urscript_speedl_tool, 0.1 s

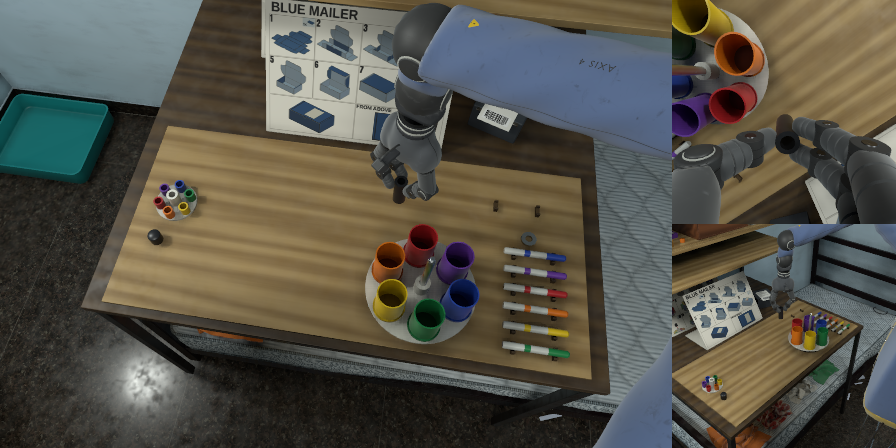R 112 814 487, 0 100 2, -64 -2 77, 13, tips 0 -18 176, 15 18 178, -15 16 178. Base. Camera 1797, -1 90 44, 100 1 0

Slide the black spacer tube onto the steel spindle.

speedl(in_tool([0.075, -0.203, -0.146, 0.00, 0.00, 0.00]), a=5)
rq_move(254)
set_thumb([0.000, 0.000, 0.000])
set_index([0.000, 0.000, 0.000])
set_middle([0.000, 0.000, 0.000])
set_base([0.000, 0.000, 0.00])
